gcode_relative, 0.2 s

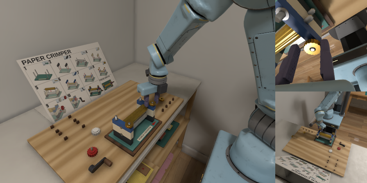R 436 35 933, 1 0 -100, -40 -92 -1, 37. Camera 207 480 1277, 50 -69 -52, -81 -59 2

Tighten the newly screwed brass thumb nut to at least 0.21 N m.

G91 G1 X0.1 Y-1.2 Z-0.4 A0.0 B0.0 C4.4 S37.0
